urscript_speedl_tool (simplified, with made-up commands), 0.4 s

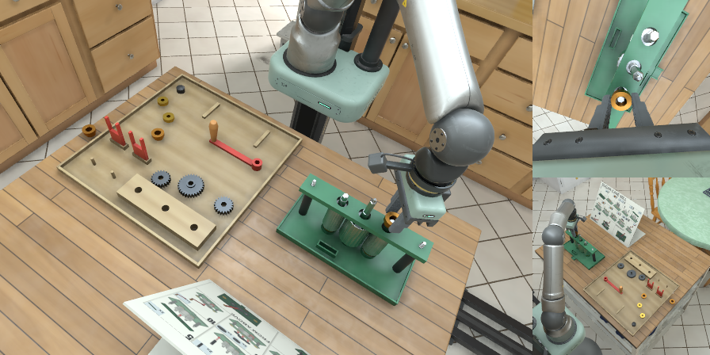R 299 553 324, 0 100 0, 5 0 100, 30. Base. Camera 718, 8 81 58, 99 -10 0

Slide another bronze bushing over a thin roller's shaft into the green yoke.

speedl(in_tool([0.000, -0.001, 0.021, 0.00, 0.00, 0.00]), a=5)
rq_move(255)
set_base([0.000, 0.000, 0.000])
